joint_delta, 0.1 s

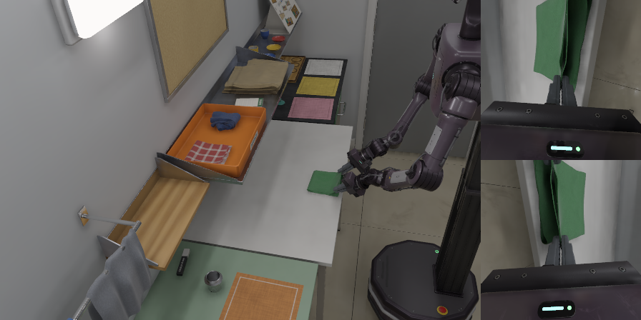R joints 7 25 -68 75 29 -20 -41, 454 -70 34, 76 20 -62, 63 0 78, 3. L joints 16 25 -82 72 32 -25 -30, 459 59 27, 76 -21 -62, -63 0 -77, 3. Torso joints 944. Base. Camera 362 1566 1324, 27 -76 -59, -96 -28 -8

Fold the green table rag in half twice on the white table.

R501501501501498499501513 L501498499499504498496513 B500500500
